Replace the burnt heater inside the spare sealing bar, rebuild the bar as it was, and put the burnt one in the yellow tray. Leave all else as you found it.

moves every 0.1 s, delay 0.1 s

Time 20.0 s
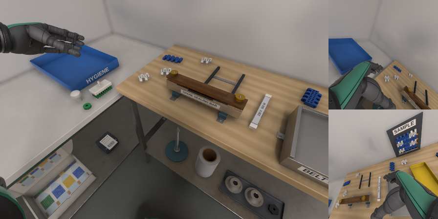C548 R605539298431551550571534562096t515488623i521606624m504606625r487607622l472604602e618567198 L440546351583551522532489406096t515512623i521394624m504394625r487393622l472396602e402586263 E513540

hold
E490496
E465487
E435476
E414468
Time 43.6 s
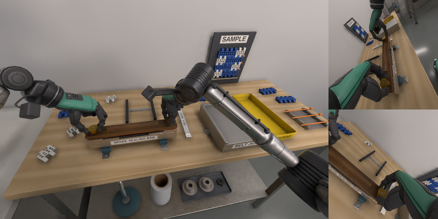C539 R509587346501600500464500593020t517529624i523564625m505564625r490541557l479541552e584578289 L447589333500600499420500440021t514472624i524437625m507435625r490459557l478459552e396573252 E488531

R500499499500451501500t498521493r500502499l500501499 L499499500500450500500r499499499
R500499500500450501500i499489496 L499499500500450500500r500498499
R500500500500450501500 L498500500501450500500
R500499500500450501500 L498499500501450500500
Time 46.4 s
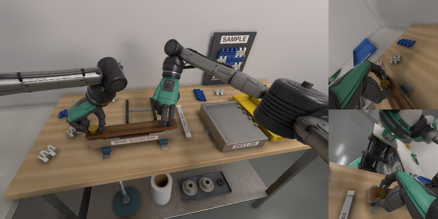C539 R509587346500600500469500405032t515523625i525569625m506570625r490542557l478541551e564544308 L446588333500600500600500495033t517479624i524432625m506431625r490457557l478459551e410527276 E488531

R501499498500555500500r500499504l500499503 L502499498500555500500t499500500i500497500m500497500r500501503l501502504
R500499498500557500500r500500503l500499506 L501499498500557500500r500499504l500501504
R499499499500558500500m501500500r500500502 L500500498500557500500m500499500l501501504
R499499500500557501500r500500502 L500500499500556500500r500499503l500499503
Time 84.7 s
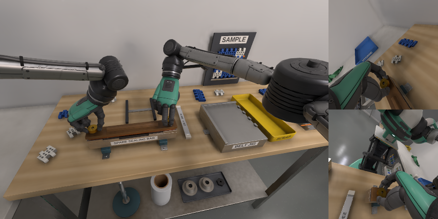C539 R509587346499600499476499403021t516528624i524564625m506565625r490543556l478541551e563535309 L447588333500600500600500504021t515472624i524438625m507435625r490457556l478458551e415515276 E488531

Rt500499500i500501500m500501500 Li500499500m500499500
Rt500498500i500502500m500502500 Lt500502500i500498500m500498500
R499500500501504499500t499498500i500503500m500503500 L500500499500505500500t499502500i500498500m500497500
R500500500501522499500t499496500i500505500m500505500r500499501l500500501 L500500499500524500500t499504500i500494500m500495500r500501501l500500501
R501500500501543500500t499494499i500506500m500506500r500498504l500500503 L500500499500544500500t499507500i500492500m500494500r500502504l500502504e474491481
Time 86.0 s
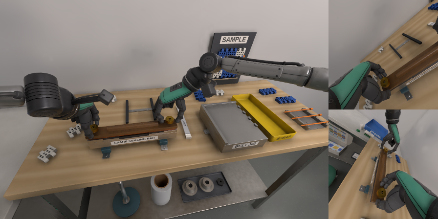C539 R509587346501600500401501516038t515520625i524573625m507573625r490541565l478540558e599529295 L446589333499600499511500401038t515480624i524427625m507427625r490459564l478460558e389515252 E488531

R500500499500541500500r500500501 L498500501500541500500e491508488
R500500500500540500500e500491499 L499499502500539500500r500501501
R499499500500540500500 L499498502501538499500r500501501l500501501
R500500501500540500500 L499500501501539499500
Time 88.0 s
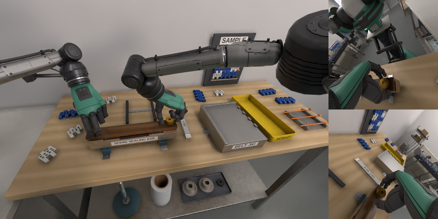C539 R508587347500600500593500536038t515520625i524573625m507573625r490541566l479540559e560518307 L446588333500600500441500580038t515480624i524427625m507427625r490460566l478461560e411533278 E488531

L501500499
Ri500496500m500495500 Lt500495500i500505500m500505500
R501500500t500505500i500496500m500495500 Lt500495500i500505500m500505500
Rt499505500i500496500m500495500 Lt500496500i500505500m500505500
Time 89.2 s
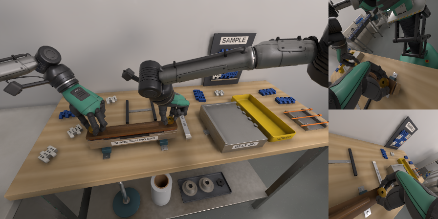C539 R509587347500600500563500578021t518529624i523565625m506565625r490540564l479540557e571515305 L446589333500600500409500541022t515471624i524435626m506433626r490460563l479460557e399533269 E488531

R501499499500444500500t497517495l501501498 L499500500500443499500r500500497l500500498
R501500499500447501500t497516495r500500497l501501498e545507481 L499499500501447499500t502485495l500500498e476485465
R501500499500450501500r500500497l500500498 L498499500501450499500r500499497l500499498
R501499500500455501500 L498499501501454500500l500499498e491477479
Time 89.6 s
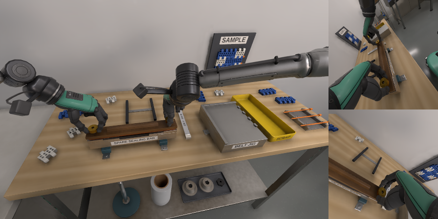C539 R508587346501600499480501598021t518530624i524565625m506566625r490540560l479541554e590515298 L446588333500600499411499455021t515470624i524435626m507433626r490460559l479460554e386529253 E488531

R501500500500459501500t497515495r500501497l500500498 L498499501501459500500
R501500499500461501500 L498499500501462500500r500499498l500499498
R500499500500462501500 L498500499500462500500e499493496
R500499500500462501500m500489496r499501499l500501499 L499500500500461500500e500504503
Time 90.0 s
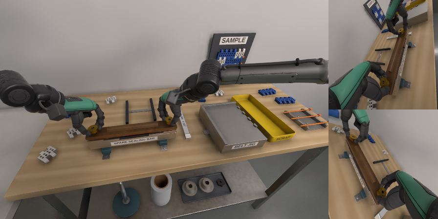C539 R509587346501600500428501569021t516530624i524565625m506566625r490541557l479541552e599520293 L447589333500600499451500413021t516470624i524435626m507434626r490459557l478459551e383521247 E488531

R500499500500461501500 L498500500500460500500t500485496r499498499
R500499500500458501500 L498499500500458501500
R500499500500455501500t498516495r500501499 L498500500500455501500
R500499500500452501500 L498500500500452501500e522492530
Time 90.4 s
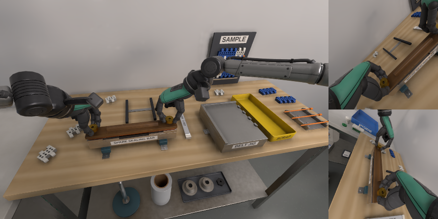C539 R509587346501600501402500518021t516529624i523564625m506566625r490542557l478542551e600526294 L447588333501600499508499400021t516471624i524435626m507434626r490457556l478458551e385521250 E488531

R500499500500448500500 L498500500500447501500
R499499501500445500500e457509524 L498500500500444501500e536493538
R499499501500444500500 L498499500500443500500
R499498500500443500500e445503520 L498499499500443500500e538502533
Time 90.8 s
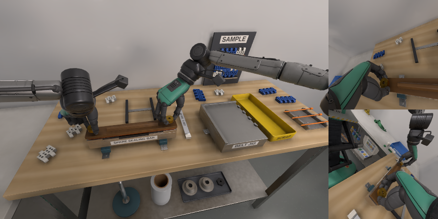C539 R509587346500600500416500446021t514529624i524564625m506566625r490543556l478542551e587532302 L447588333501600501575500434021t516472624i524436625m506435625r489457556l478458551e396519264 E488531

R498498500500443500500 L499498499499444500500e537503528
R498497500500452500500 L499497498499453501500e534496521
R498497499501473499500 L499496498500473501500e521491510
R499497499 Le509492503
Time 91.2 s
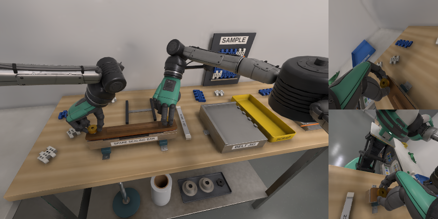C539 R509587346499600499473499404021t515529624i524564625m507566625r490543556l478542551e566533308 L447588333500600500600500500021t516472625i524437625m506435625r489457556l478458551e412519275 E488531

R499497499501499499500 Lt499483494m500508497
hold
hold
R500490497501501499500 L500489497
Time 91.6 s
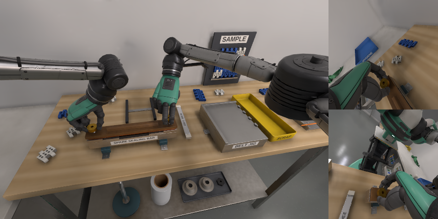C539 R509586346499600499476499403021t515529624i524564625m507566625r490543556l478542551e564533309 L447587333500600500600500503021t516472624i524437625m507435625r489457556l478458551e414517276 E488531

R500483495501503499500 L500482494500503499500e498486494
R502485487501508500500t501517495 L501485486500508499500e495478489
R505495480500513500500t501514496i499495498m500491497 L502495479500513500500t501485496i499506498m499507497e491483488
R507500477500516500500t501512497i499496498m500492497 L504500475500515500500t501488498i500504499m499506498
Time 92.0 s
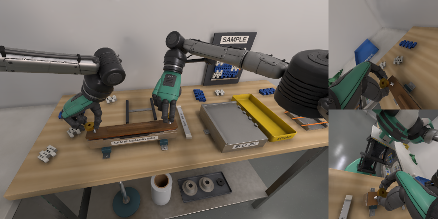C539 R509581344500600500471500404021t514529624i523563625m506566625r490543556l478542551e568531308 L447583331500600500600500499021t514472624i523437625m507435625r489457556l478458551e413512274 E488531

R507501476500517500500t501514496i499495498m500491497 L505501474500516500500t502486496i499505498m499507497
R506501475500518500500t501516495i499494498m499490496 L504502473499516500500t502485496i499506498m500508497
R506503475499518500500t501517495e534499486 L503504473499516500500t502483495i499507498m500509497
R505510478499518500500e530501486 L503514477500516500500
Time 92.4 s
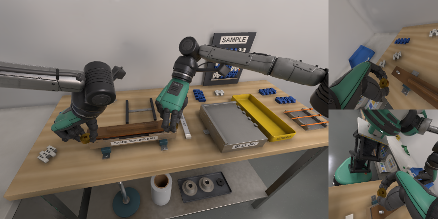C539 R512582334500600501449501414021t515529624i523564624m507566626r490543556l478542551e583531304 L448584320500600500597500476021t514472624i524437625m506434625r489457556l478458551e406509268 E488531

R505520481500517501500i499493498e527506486 L503525481500516500500
R504532486500517501500t501514497i499495499m500491497e522511488 L502535486499515500500t502486496i499506498m500508497
R503540490500516500500t501515496i499494499m500490497e519513489 L501540491500514500500t502488497e492520504
R502542493499513500500t501516495i499493498m500490496e511514493 L501539494500510500500e496521504
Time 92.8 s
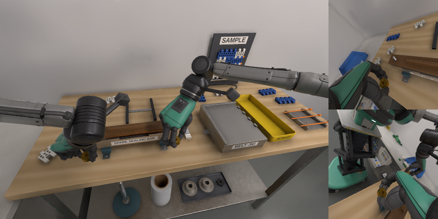C539 R514592326500600500427500432021t515529624i523564625m506566625r490543556l478542551e595533298 L450595311500600500588500452021t514472624i524437625m507434626r489457556l478458551e402512266 E488531

R501536495500510501500 L500533496500507500500t502486496e500515507
R500527498 L500524498t502484495i498507498m499509496
R500519498 L500517499t503483495
R500508500500500500500t501515496i499495498m500491497 L500507500t502486496i499506498m499508497
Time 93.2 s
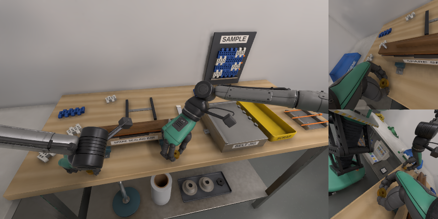C539 R514606324500600500419500441021t515529624i523563625m506565625r490543556l478542551e598538296 L450608310500600500583500445021t514472624i524437625m506435625r489457556l478458551e401518268 E488531

R500503500t501512497i499497499m500493497 Lt502488497i499505499m500507498
hold
Ri499496499 L500500500
Rt500509498i500497499m500494498 Lt501491498i499505499m500505498
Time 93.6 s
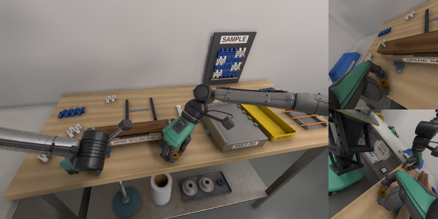C539 R514608324500600500419500441021t515528624i523564625m507566625r490543556l478542551e598539296 L450609310500600500583500445021t515472624i524436625m506434625r489457556l478458551e402520269 E488531

Rt500503500i500499500m500498500 Lt500497499i500502499m500502499
Rt500499500i500501500m500501500 Lt500501500i500499500m500499500
Rt500499500m500501500 Lt500501500i500498500m500499500
R500498499t500499500i500502500m500502500 L500499500t500502500i500498500m500498500
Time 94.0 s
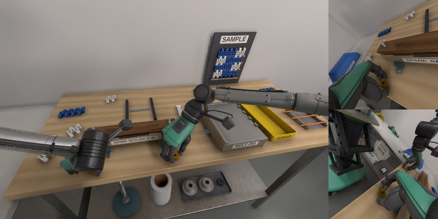C539 R514608324500600500419500441024t515527625i523565625m507567626r490543556l478542551e598539296 L450609310500600500584500445024t515473624i524435625m506433625r489457556l478458551e402520269 E488531

R500489499t500498500i500503500m500502500 L500489500t500502500i500497500m500497500
R500477500t500494500i500506500m500505500r500499501l500499501 L500477500t500506500i500494500m500494500r500501501l500501501
R500463500500501500500t500489500i500512501m500510500r500497503l500498504e504484497 L499463500501501500500t500510500i500489500m500490500r500501502
R499456500499503500500t500485500i500516501m500515500r500498506l500499503e505482496 L497455500501504500500t500510500i500489500m500490500r500502506l501502505
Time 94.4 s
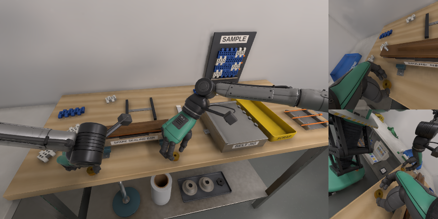C539 R514603324500600500419500441029t515524625i523568625m507569626r490542556l478542551e599538296 L450604310500600500583500445030t515476624i524432625m506430625r490457556l478459551e401518267 E488531

R496462502498509502500t500487499i500514500m500513499l501499505e506487495 L491459504502509501500r500501504l501501504
R493475503497515503500m499508500r500500503l501499504 L485470507504515502500
R492486504497518504500t500496500r500500502l501499504 L481479509505518502500r501502503l501501503
R492491504497519504500t500499500r500500502 L480484509505519502500r501502503
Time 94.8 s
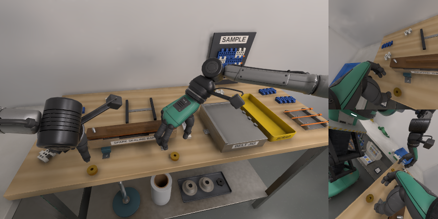C539 R512588325497600498413496451060t515509624i523584625m507584625r490540562l479540557e601533294 L446588312499600504576503435049t515485624i524421625m506420626r490459561l478460555e394511258 E488531

R492493504497519504500r500500502l500500502 L481486509505519502500r500501503l501501503e476505465
R492493504497519504500r500500502 L481486509505519501500r500500502e478511464
R492493503497518505500r500500502 L481486509506518502500e477519463
R492493503497518505500 L480487508506518502500r500499501l500499501
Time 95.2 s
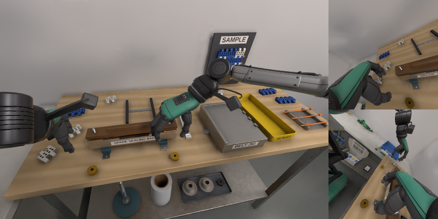C539 R508585326489599495403488481062t515508624i523585625m506585626r490540565l479539560e605532291 L437581317499599512552511415050t515486624i524421625m506420626r490461564l479462559e384513243 E488531

R492493504497518504500 L480487509505519502500r500499501
R492493504497519504500 L480486510505519502500e486523464
R492493503497519505500 L480486509506518502500e489524466
R492493503497518505500 L480486508506518502500
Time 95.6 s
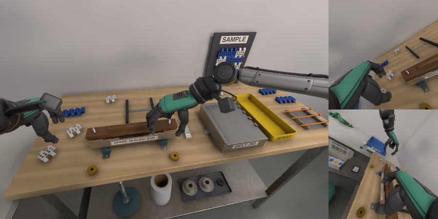C539 R505582328481598495402482508062t515509624i523585625m506585626r490540566l479539560e608532288 L429576321500598520527519406050t515486624i524421625m506420626r490460566l479461559e377522228 E488531

R492493503497518504500 L480486509505519502500
R492495503496519503500 L481487510505519502500
R490497505496519502500e498489501 L480487510505519501500
R488499506496519501500e493485505 L480487509505518501500
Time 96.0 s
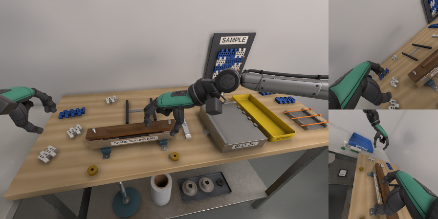C539 R501579330474597496409478535062t515509624i523585625m506585626r490540566l479539560e609530286 L421570325504596526500526403050t515486624i524421625m506420626r490460566l479461559e375530217 E488531

R486501506496519499500 L480487509505517502500
R485503507496519498500 L482487508505516502500
R485505507495519498500 L486490506504513502500
R485504508495519498500 L490493505503510501500
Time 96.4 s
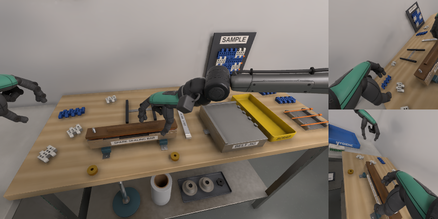C539 R495580332475597497422481559062t515509624i523585625m506585626r490540566l479539560e605524289 L413565329510595531477532408050t515486624i524421625m506420626r490460566l479461559e374532213 E488531

R485504508496519498500 L495497503
R485504508496519498500 L498499501501502500500
R485504507496519498500
R485503507495519498500e475494514
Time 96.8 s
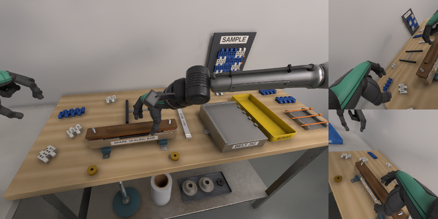C539 R488582336477597497440488579062t515509624i523585625m506585626r490540566l479539560e597521295 L411564330511594532470534411050t515486624i524421625m506420626r490460566l479461559e374532212 E488531

R485504507495519498500e473494513
R485504508496519498500e470495513
R485504507496518498500
R486503506496516498500
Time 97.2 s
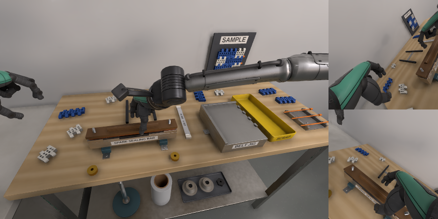C539 R482584339478598497464495593062t515509624i523585625m506585626r490540566l479539560e585519301 L411564330511594532470534411050t515486624i524421625m506420626r490460566l479461559e374532212 E488531

R489503505497513498500
R493502504498510499500
R497501501
R499500500
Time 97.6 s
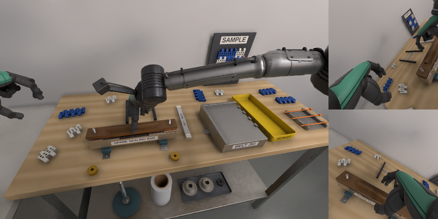C539 R478585341479598496481500598062t515509624i523585625m506585626r490540566l479539560e576519305 L411564330511594532470534411050t515486624i524421625m506420626r490460566l479461559e374532212 E488531

hold
hold
R501504500t500503500i500497500m500497499
R501509500t500506500i500494500m500495499
R501513500500501499500m500495500
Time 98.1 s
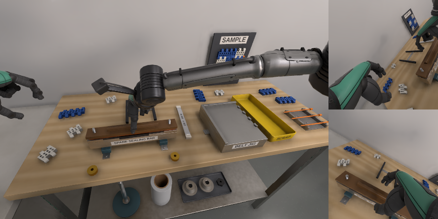C539 R478585341479598496481500598062t515509624i523585625m506585626r490540566l479539560e575519305 L411564330511594532470534411050t515486624i524421625m506420626r490460566l479461559e374532212 E488531

R500513500t500505500i500495500m500495500
R500511499500500500500t500504500i500495500m500496500
R500508499t500504500i500495500m500495500
R501504500t500504500i500495500m500495500
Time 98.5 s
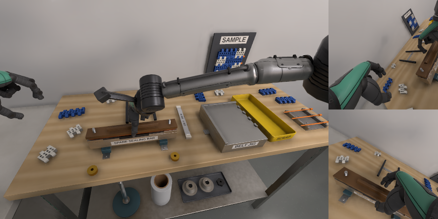C539 R478591341480598496481500598048t515515624i523578625m506578625r490540566l479539560e574522306 L411564330511594532470534411050t515486624i524421625m506420626r490460566l479461559e374532212 E488531

Rt500504500i500496500m500495500
R500500500t500504500i500496500m500495500
Rt500504500i500496500m500495500
Rt500499500i500499500m501500500
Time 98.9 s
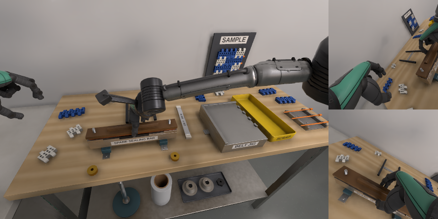C539 R478592341480598496481500598038t515519624i523572625m506572625r490540566l479539560e574523306 L411564330511594532470534411050t515486624i524421625m506420626r490460566l479461559e374532212 E488531

Rt501513498i500495499m500495498r500500499l500500499
Rt502526493i499489497m500489496r500500497l501500497
Rt503537487i498483495m499483493
Rt503535488m499483494r500500497
R500499500t504535487i498481495m499482493r500500497l501500497
R500495500m500482494e499494499
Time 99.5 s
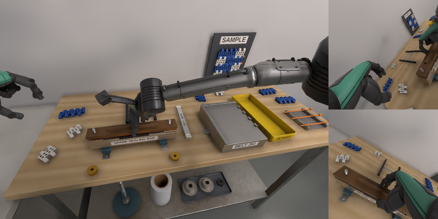C539 R478592341480598496481500598034t515522624i523571625m506571625r490540563l479539557e574523306 L411564330511594532470534411050t515486624i524421625m506420626r490460566l479461559e374532213 E488531

R500489500r500500497
R500483500r500501497l500500498
R500480500
R501478500
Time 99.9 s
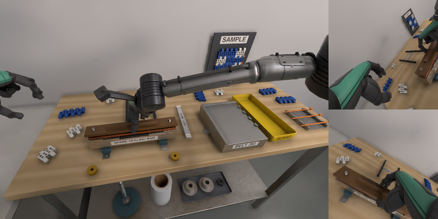C539 R478589341480598496481500598034t515523624i523571625m507571625r490540559l479539554e575520305 L411564330511594532470534411050t515486624i524421625m506420626r490460566l479461559e374532212 E488531

R501480500r500501498l500501498
R500488500
hold
R500498500m499481493r499501499l500501499
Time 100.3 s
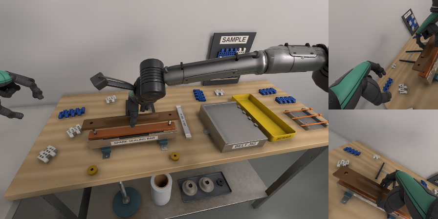C539 R478582341480598496481500598034t515523624i523571625m507571625r490541557l479540552e576518304 L411564330511594532470534411050t515486624i524421625m506420626r490460566l479461559e374532212 E488531

hold
hold
R500498499
hold
